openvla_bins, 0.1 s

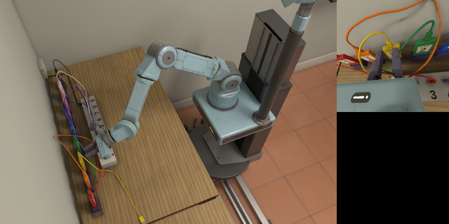R -336 157 1327, -88 48 5, -38 -74 56, 21. Base. Camera 1303, 0 -60 -80

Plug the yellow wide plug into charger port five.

129 127 128 128 128 128 74 128 128 128
